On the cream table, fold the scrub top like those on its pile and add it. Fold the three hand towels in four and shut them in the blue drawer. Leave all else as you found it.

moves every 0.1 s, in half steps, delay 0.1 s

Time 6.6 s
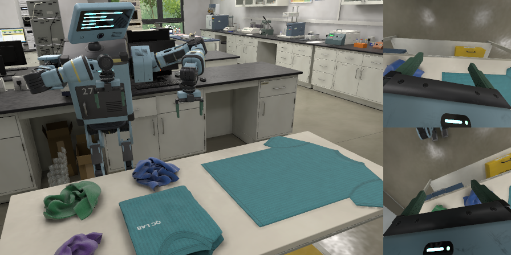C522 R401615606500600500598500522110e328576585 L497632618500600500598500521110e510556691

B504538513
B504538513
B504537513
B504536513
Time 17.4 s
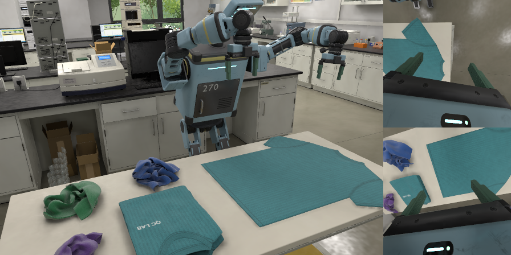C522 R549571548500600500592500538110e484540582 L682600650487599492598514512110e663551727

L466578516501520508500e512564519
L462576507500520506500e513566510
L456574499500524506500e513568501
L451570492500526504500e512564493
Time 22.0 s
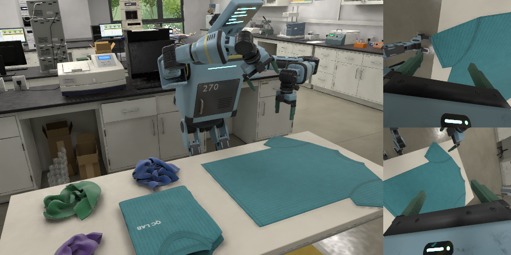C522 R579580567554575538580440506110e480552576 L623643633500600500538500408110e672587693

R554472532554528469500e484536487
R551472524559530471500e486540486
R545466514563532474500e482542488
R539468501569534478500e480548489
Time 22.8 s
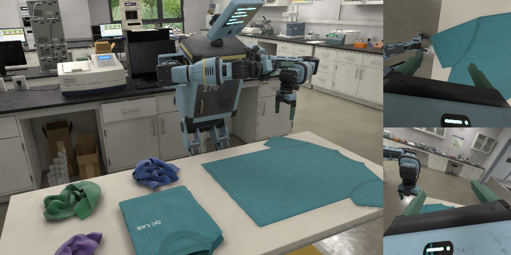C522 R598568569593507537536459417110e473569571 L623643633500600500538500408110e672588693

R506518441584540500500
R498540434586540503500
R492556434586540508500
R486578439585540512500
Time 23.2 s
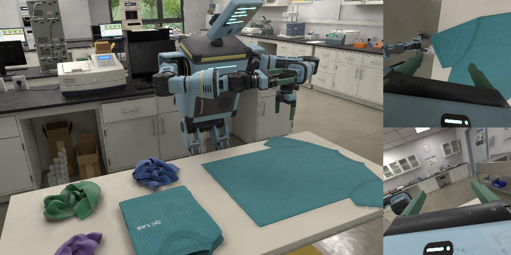C522 R599574556600493506507519402110e469579571 L623643633500600500538500408110e671587693

R478596446585540517500
R464618445583542522500e474540504
R453632450577542529500e474540504
R442634465574538532500e474530504
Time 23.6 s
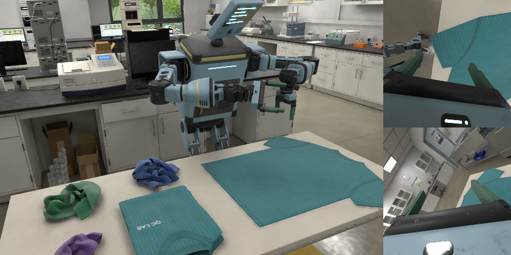C522 R592597544596513475474571435110e464588572 L623643633500600500538500408110e672587693

R434612477572540528500e472510505
R428586484569544526500
R423572493563544526500
R418572501561542527500
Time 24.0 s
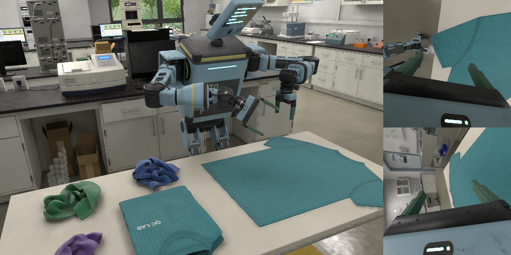C522 R577619540580548463446584492110e457592573 L623643633500600500538500408110e672587693

R418564512556542525500
R416558522552542526500
R415552529546540528500
R416544533542536528500
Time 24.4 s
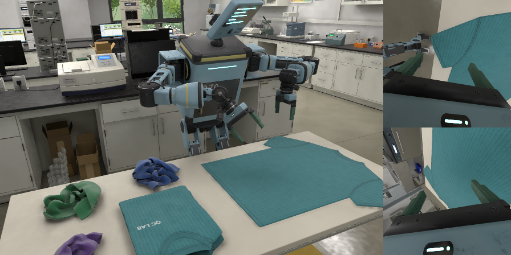C522 R559633544556576467438565543110e452591574 L623643633500600500538500408110e672587693

R419538536539534527500
R422532537535532527500
R425524540530530526500
R431518537526528526500
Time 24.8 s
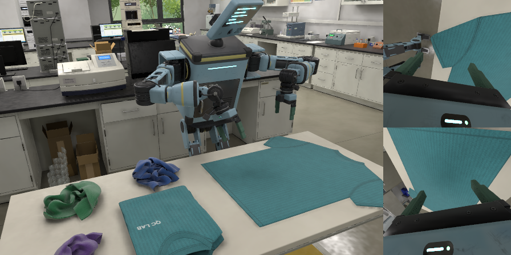C522 R541641552533592479443537573110e447590575 L623643633500600500538500408110e672587693

R437512535523524525500
R442508533520522522500
R449504530517518519500
R456504525514514518500
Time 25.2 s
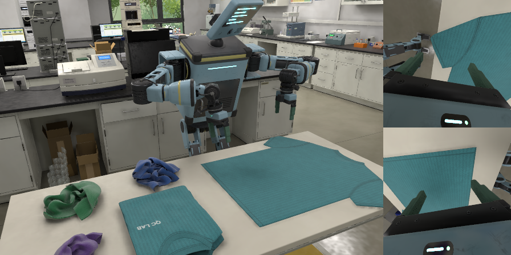C522 R527643560513599491453514587110e444588576 L623643633500600500538500408110e672587693

R463502522511512515500
R471500519510510513500
R478498514508508510500
R484500509505506507500
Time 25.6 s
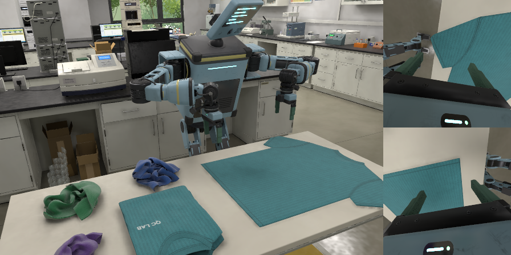C522 R520643565502600499460502592110e442588577 L623643633500600500538500408110e672587693

R492500506
hold
hold
R498506501500500500460 L500506500500500500460
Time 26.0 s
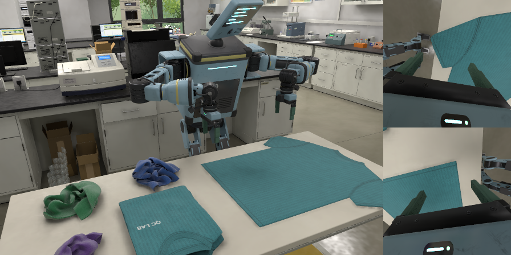C522 R518643566500600500462500592110e441587577 L623643633500600500538500408110e672587693

R492542501501500502460 L497542503500500500460
R486580502501500502460 L494578507500502500460
R482598503500502500460 L492596508500502500464
R482596503499502498465 L492596508
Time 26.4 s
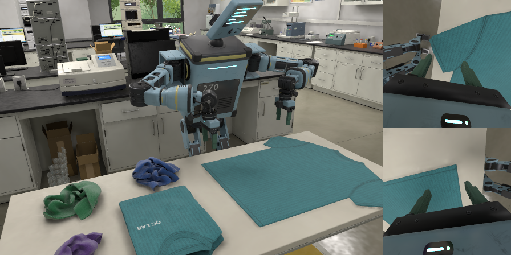C522 R516655566499600500462499592074e440591578 L622655634500600500538500407064e671591693

R482598503 L493598509
R484590502500500500500 L493590509e493530494
R488556503 L496556506
R496518502
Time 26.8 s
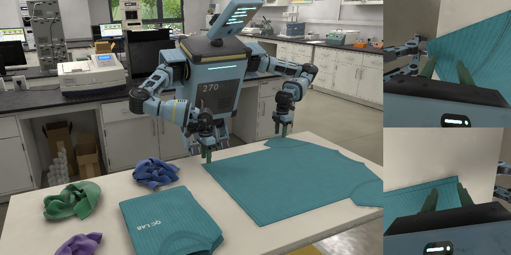C522 R512675567500600501462499593046e438600580 L621675636500600501537501407050e670599692

L500500500500502500500
hold
L500500500
R502500499 L500502500
R501506497 L500508500
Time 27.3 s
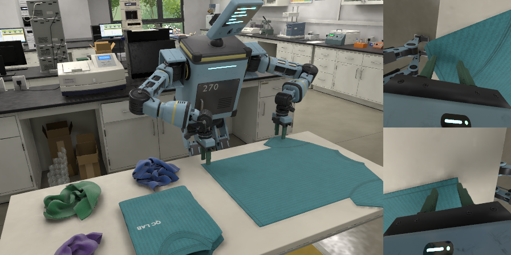C522 R512675567500600500462500593046e438601581 L621675636500600500537500407050e669600691

R501514497 L499514498
R501518497 L501518497
R501518497 L501518497
hold
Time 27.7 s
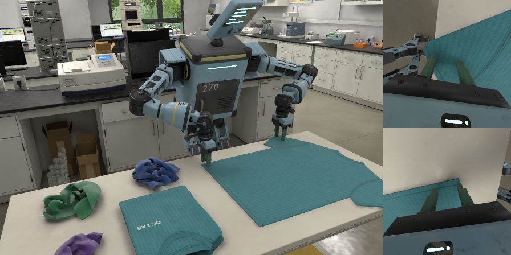C522 R512678567500600500462500593046e439602581 L621678636500600500537500407050e669601691

R500504500 L500502500
hold
hold
R500506500 L500506500
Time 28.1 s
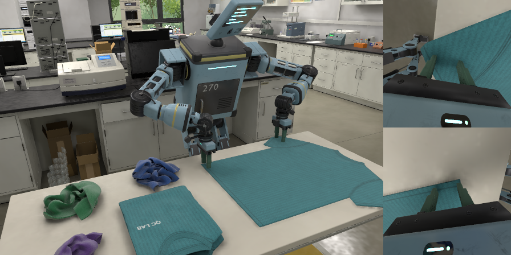C522 R512679567500600500462500593046e439603581 L621679635500600500537500407050e669601691

R500510500 L500512500
R500508500
hold
hold
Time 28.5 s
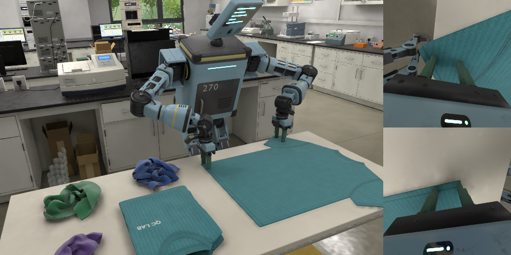C522 R512681567500600500462500593046e439604581 L621680635500600500537500407050e669602691

hold
R500504500 L500512500
R500506500 L500516500
R502506499
hold
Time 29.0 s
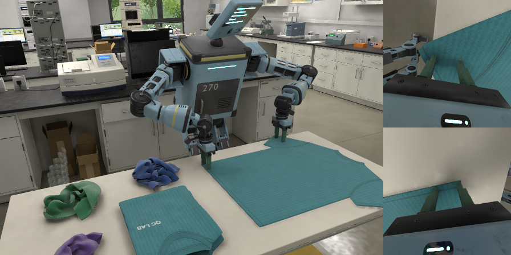C522 R512681567500600500462500593046e439604581 L621680635501600499537499407050e669602691

hold
R500508500 L500520500
R500510500 L500522500
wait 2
L500514500
R502506499 L500508500
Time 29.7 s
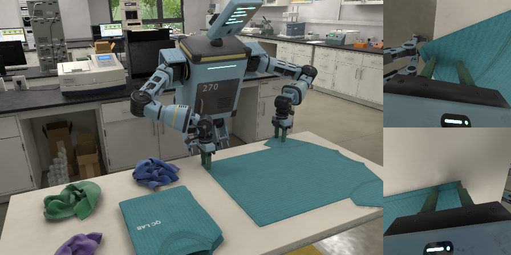C522 R512681567500600500462500593046e440604581 L621680635501600499537499407050e669602691

L500506500
hold
R500506500500500500500
hold
R500506500500500500492 L500506500500500500492
hold
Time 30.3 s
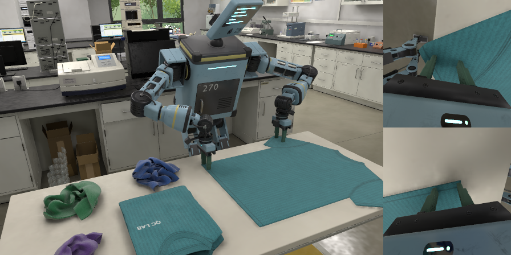C522 R512681567500600500462500593046e439604581 L621680635500600500537500407050e669602691

L501508502501500502492
R500506500500500500492
L501506502502500499492
R500506500502500499492
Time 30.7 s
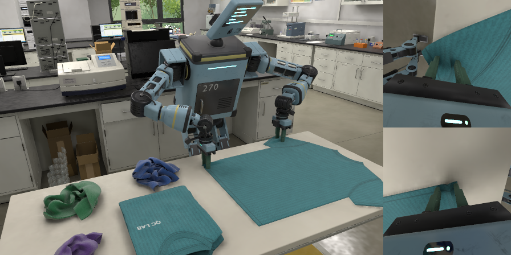C522 R512681567500600499462500593031e439604581 L621680635500600499537499407037e669602691

L501506502500500500492
R498506501501500502492
L499506503503500501492
R498508501500500500494
